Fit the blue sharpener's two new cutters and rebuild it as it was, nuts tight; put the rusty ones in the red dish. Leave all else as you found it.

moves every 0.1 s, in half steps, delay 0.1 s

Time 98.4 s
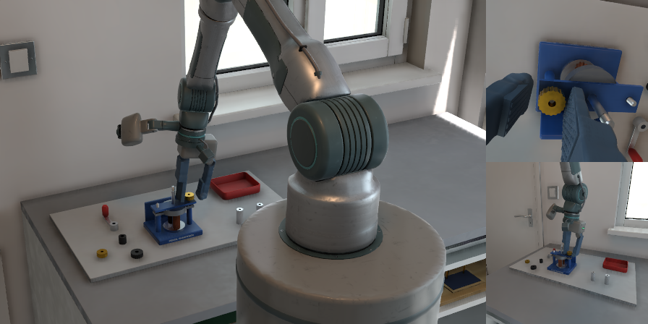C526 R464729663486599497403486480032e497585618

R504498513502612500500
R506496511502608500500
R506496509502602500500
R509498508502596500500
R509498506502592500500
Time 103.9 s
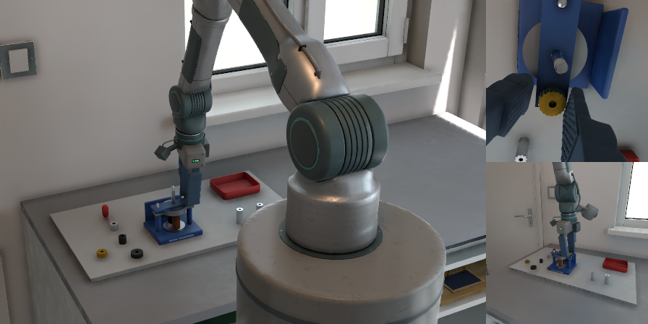C526 R467729668496599513475486596032e494583615

hold
hold
R500496498500500498481
R501496496
R501498496500492500500
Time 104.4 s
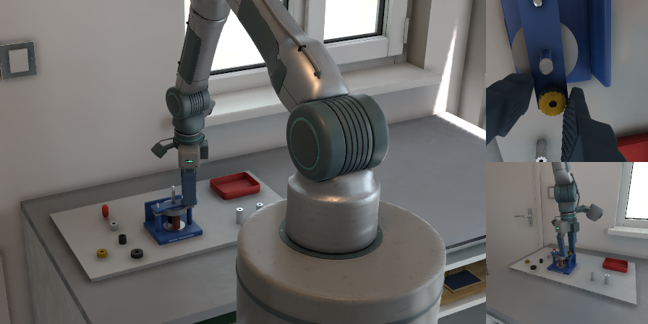C526 R467729668499599514490486599032e493583614

R497498495500462500500
R495498495500428500500
R493498495500410500500
R493498493500408500500
R495498493500408500500
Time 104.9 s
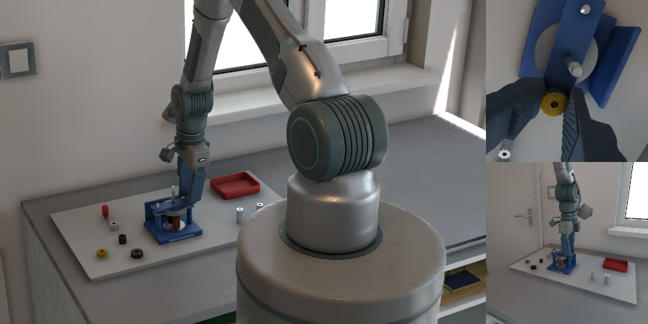C526 R466729667492599511442486580022e495583615

R496498491500402500500
R496498489500396502500
R498498487500390502500
R501498486500384500500
R503498486500380500500
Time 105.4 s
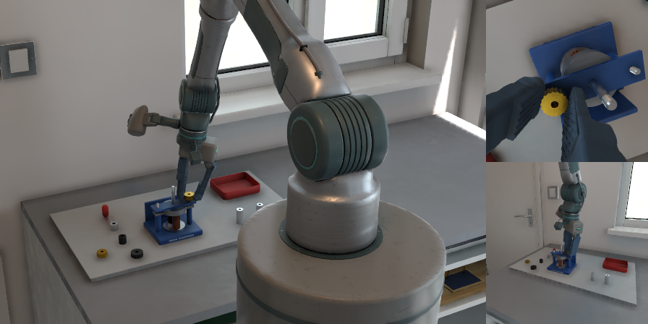C526 R464729664486599500401486500022e497584617

R507498487500380500500
R508498489500380500500
R510498490500380500500
R512498492498380500500
R513498494498380500500
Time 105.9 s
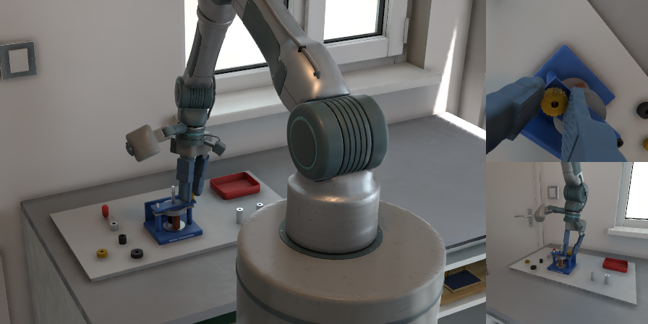C526 R466729661494599488455486412022e496587618

R513498498500380498500
R514498501500380498500
R514498503500380500500
R511498506500380500500
R509498508500380498500
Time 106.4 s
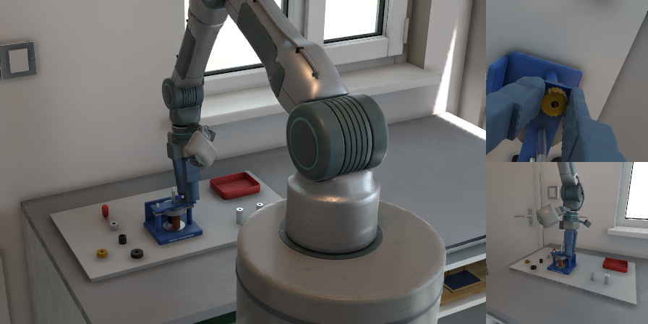C526 R469729662508599489559486421022e493588617

R508498510500382498510
R505498507500412498500
R504498503500458500500
R503498494500520500500
R500498488500578500500
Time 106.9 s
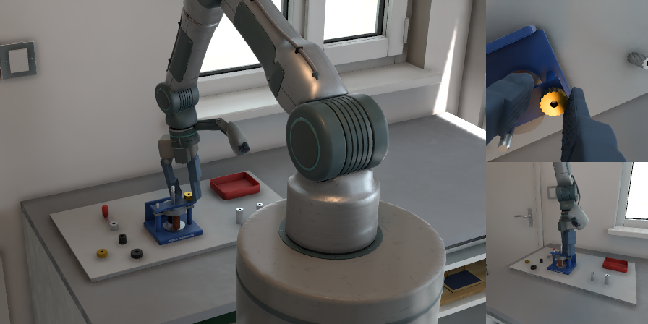C526 R471729663514599497597486479032e491587616

R497498485500612500500
R492498486500620500500
R490496488500620500500
R487496491500620500500
R487498495500620502500
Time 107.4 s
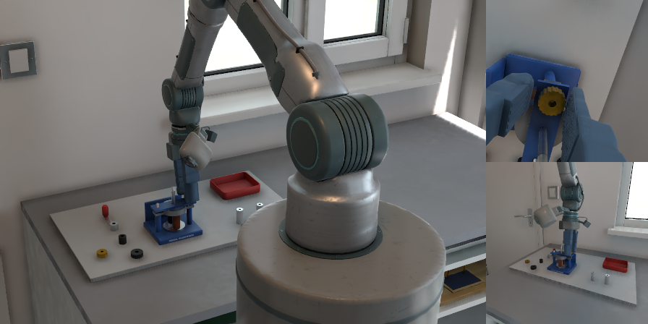C526 R469729661506599487533486407032e493588617

R484498497500620502500
R485498501500620502500
R487496506502618502500
R490496510502618502500
R492496511502618502500
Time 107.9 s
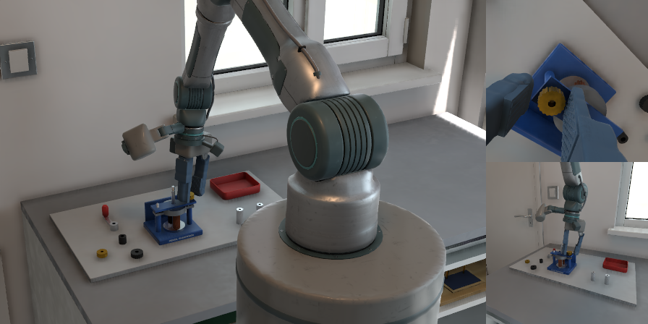C526 R465729661491599490432486428032e496587618

R493498513500618502500
R496498511500620500500
R500498512502616500500
R504496513502612500500
R506496511502606500500
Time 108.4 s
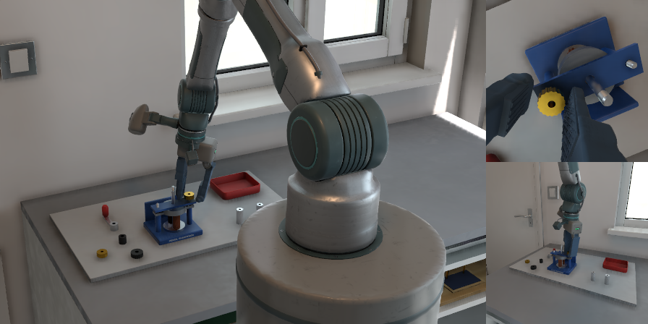C526 R464729665486599503405486527032e497584617

R508498510502598500500
R509498508502594500500
R511496504500592500500
R512496500500592500500
R511498498500580498481
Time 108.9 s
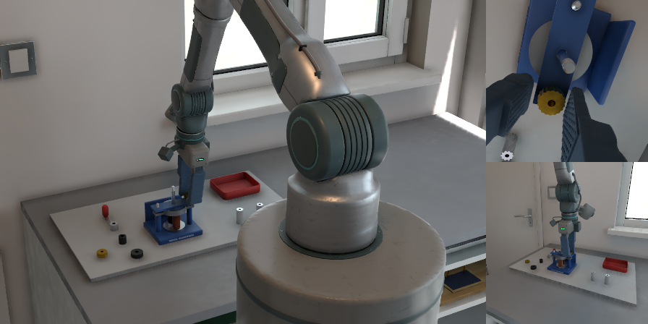C526 R466729668494599512462486591032e495583615

R507498497500548498500
R503498496500506500500
R499498496500456500500
R495498495500422500500
R493498495500410498500
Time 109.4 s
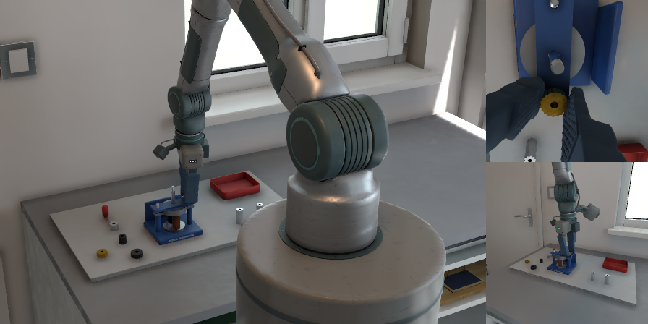C526 R466729667495599513469486594022e494582614

R495498493500408500500
R496498491500406500500
R496498489500400500500
R498498489500392500500
R500498488500386500500
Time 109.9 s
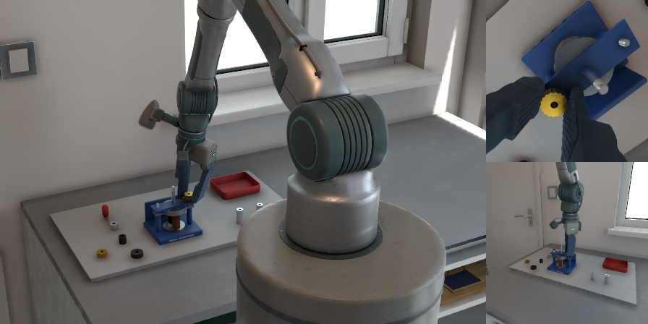C526 R464729665487599505408486537022e496583616

R503498486500382500500
R505498487500380500500
R507498487498380500500
R508498489498380500500
R510498492500380500500
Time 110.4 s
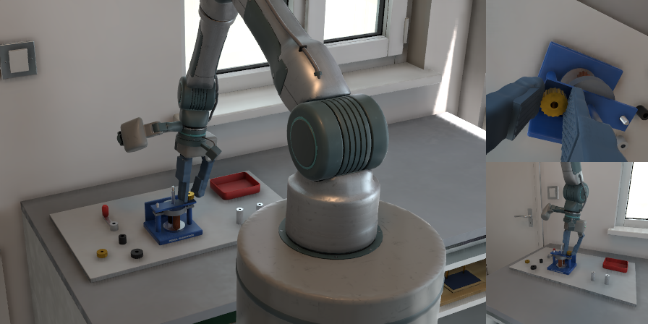C526 R465729662489599491424486436022e497585618

R511498494500378500500
R513498496500378500500
R513498498500378500500
R512498502500380500500
R511498504500380498500
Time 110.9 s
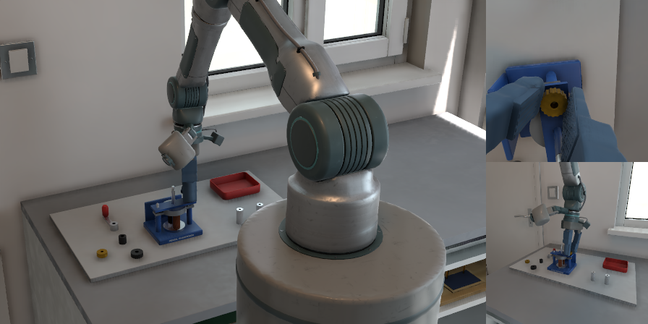C526 R468729661503599486523486404022e494588618

R511498506500378498500
R509498508500378500500
R506498509500382500500
R503498507500420498500
R502498500500466498500
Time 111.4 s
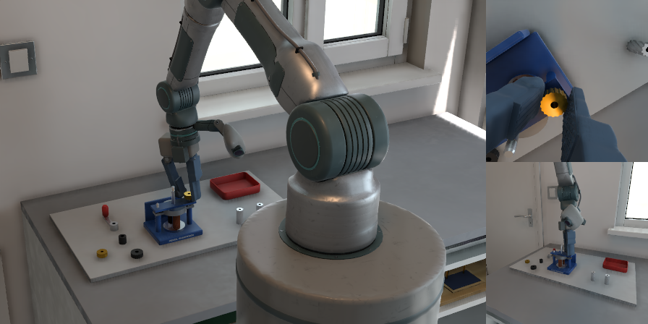C526 R471728663514599496596486474022e491587616

R500498498
R500498498500500500500
hold
R500498498500500500510
hold
R503498496500504500500
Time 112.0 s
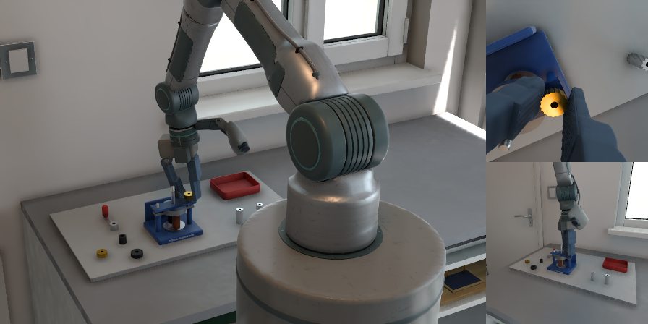C526 R471728664514599498597486481027e491587616

R502498492500540500500
R501498486500586500500
R497496485500614500500
R492496486500620502500
R488498489500620502500
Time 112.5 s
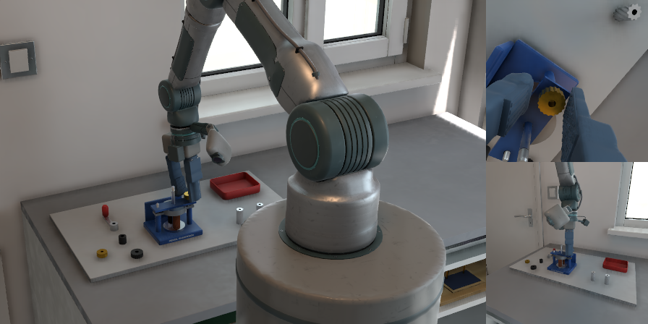C526 R470728661510599490566486427032e492588616

R487498491500620502500
R485498495500618502500
R486498499500618502500
R485498503500620502500
R487496506500620502500
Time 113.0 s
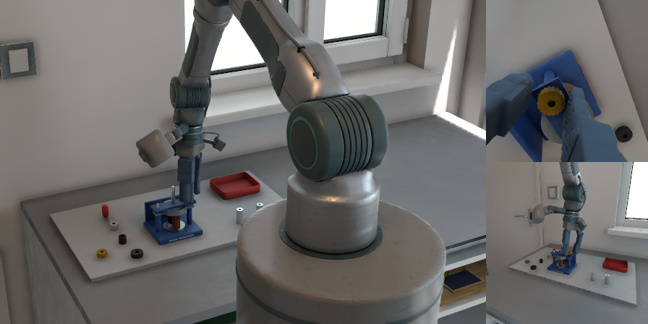C526 R466729660496599487464486408032e495587618

R490496508500618502500
R492496511502618500500
R495498513502618500500
R497498514502618502500
R501498515502616502500
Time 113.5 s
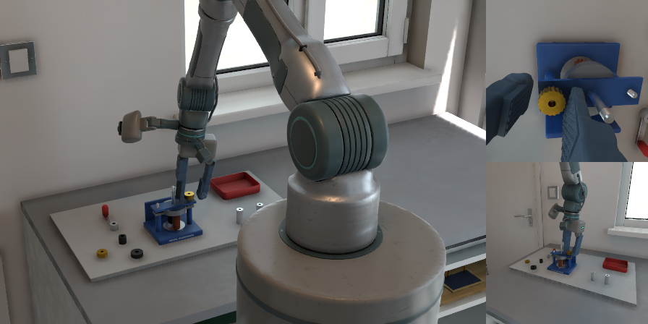C526 R464729664486599498401486490032e497585617

R504496513500612500500
R506496509500604500500
R509496506502596500500
R509498504502586500480
R508498500502554498500
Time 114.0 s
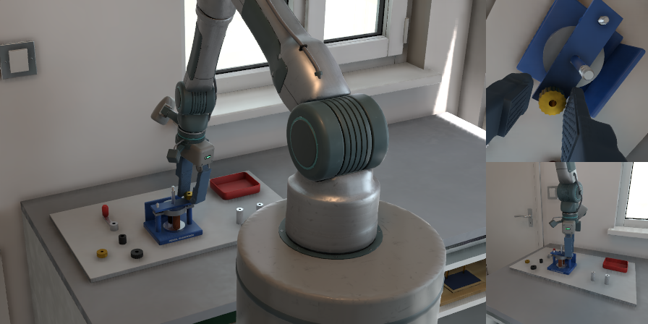C526 R465728667490599510436486575032e496583616

R505498497500514498500
R499498494500466500500
R496498491500428500500
R494498491500408500500
R496498489500398500500
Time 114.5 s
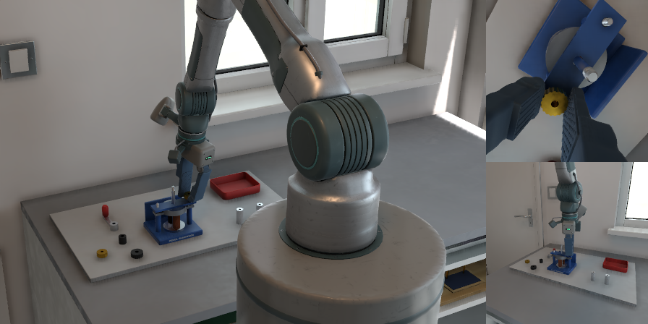C526 R465728666489599509423486562022e496582615

R496498487500392500500
R501498486500386498500
R503498484500382498500
R505498485500380500500
R509498487498380500500
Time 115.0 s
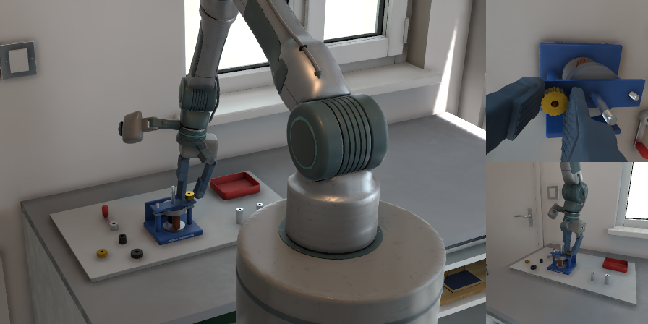C526 R464728663487599495407486466022e497584617

R511498488498380500500
R512498490500380500500
R514498492500380500500
R515498497500382498500
R515498499500382498500
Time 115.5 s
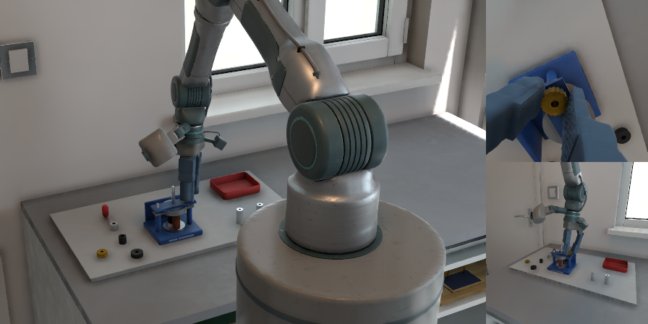C526 R467728661498599486489486402022e496587618

R514498503500380500500
R513498505500380500500
R511498506500382498500
R508498510500382498500
R506496509500396498500
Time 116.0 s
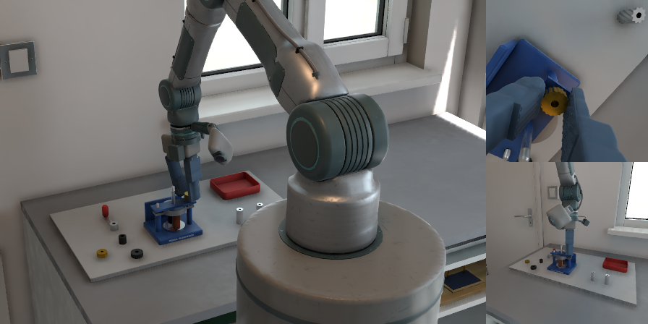C526 R470728662512599492583486446022e492588617

R503494505502440498500
R502490500502480500500
hold
hold
hold
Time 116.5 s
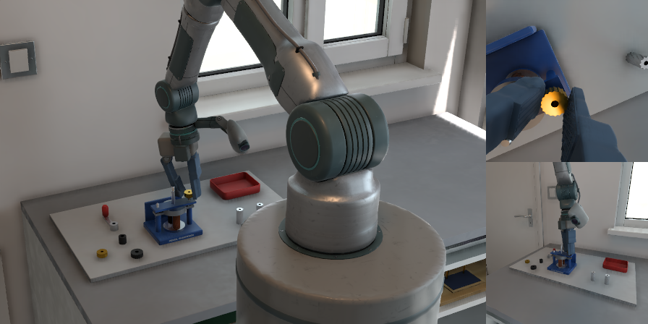C526 R471727663514599497597486481022e491586615

R500486498
R500474498
R500456498
R503446496
R502442498
R498450498500504500500
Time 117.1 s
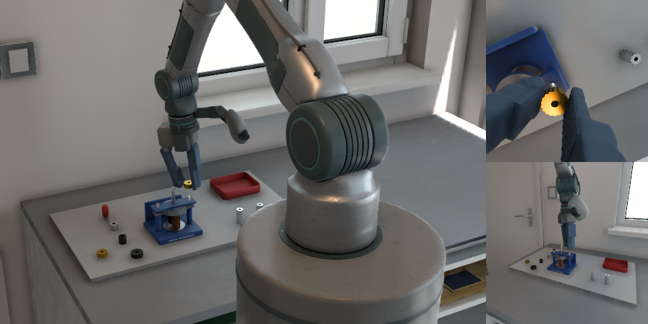C526 R471720663514599498597486480022e493581613

R479468492500520500500
R454486483500544500500
R422510471498574500500
R397528464500598500500
R385546461500608500500
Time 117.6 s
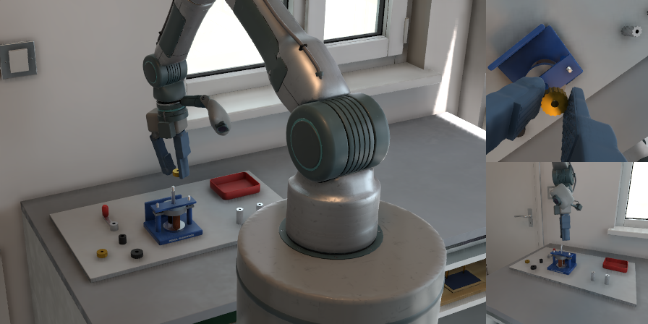C526 R461714660513599493586486451022e489579610

R383558461500610502500
R384564459499612504500
R383564461501612504500
R383564463503612505500
R387564464503608505500
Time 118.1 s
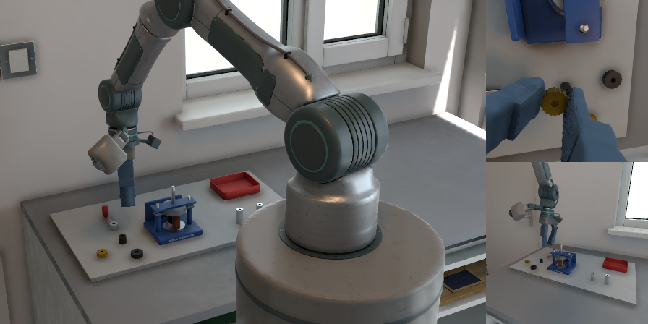C526 R430729650503599485503485401022e474597609

R410564472501586504500
R436562481501560504500
R469550492501532504500
R493534497
R504518501502502502500
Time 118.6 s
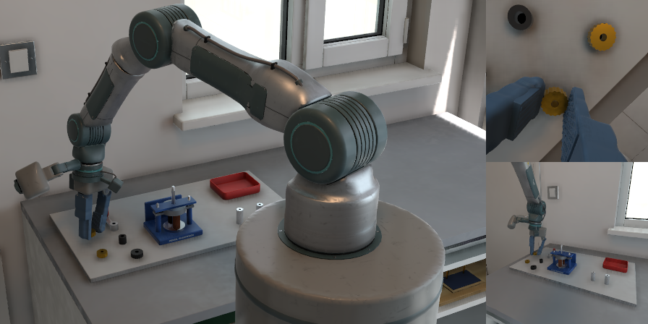C526 R409746644493599488440486421022e464613605

R504510501
hold
hold
hold
hold
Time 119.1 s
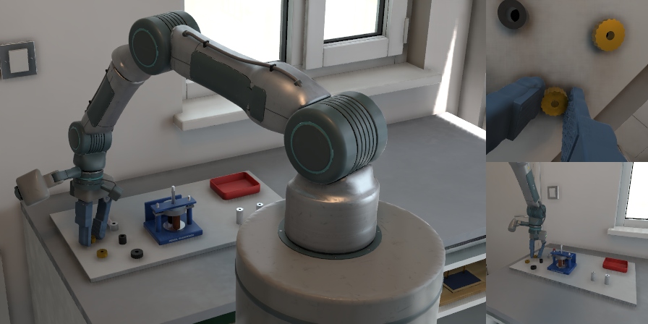C526 R409749644492599489440486421022e464615606

hold
R504496499
hold
R504496499
hold
hold
R502496500500500500510
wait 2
R504498499
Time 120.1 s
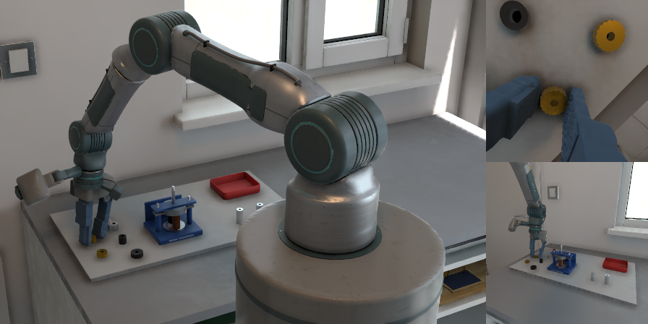C526 R410749644492599488440486421032e464615606

R504494499
R503476496
R501452496
R499420496
R504396499500504500534
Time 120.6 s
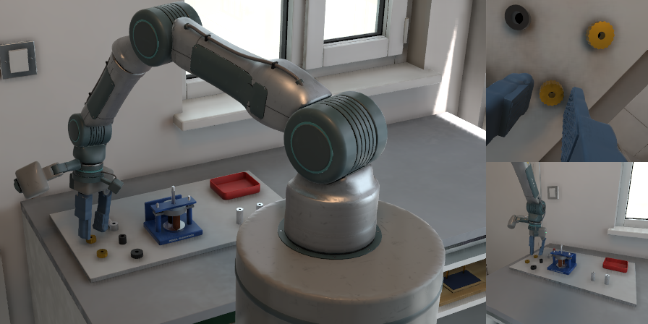C526 R410742644492599489440486421032e464611605

R519384508500520500500
R538390516500542500500
R562412528500572500500
R578438538500596500500
R587468544500608498500
